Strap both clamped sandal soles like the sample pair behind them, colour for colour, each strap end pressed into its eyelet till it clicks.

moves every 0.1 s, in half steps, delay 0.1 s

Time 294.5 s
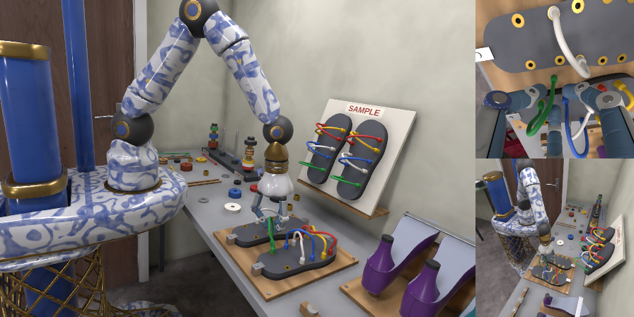C517 R530595406508600496599491485023t500480647i517510646m483510646e473471422

R500536497
R502536499
R502532499
R502528499
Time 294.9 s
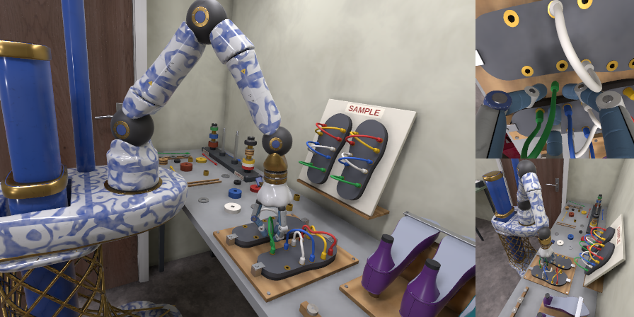C517 R530602406508600496599492485023t500480647i517510646m483510646e478475421

hold
R500504500500502500500
R500500500
R500500500500500500500i501501501
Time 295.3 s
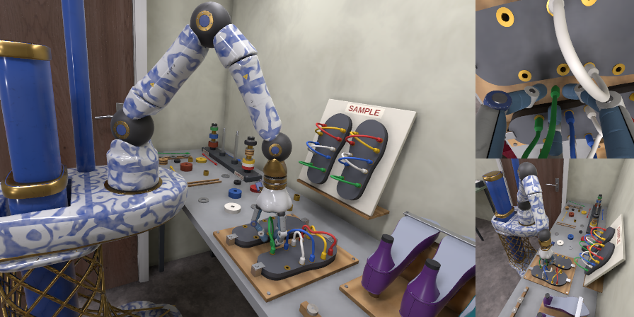C517 R531605406508600496598492484023t500480647i517510646m483510646e480476420

Rt500503500i499499501m502499500
Rt500505500i496498500m504498500
Rt500505500i495497500
Rt500505500i495497500m504498500
Rt500505500i495497500m504498500
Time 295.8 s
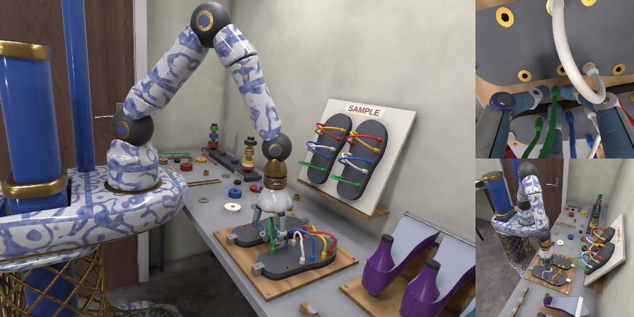C517 R531605406508600496598492485015t500485647i514508647m486508646e480477420

Rt500505500i495497500m504498500
Rt500505500i495497499m504497500
Rt500505500m504497500
Rt500500499i499499499m504497500
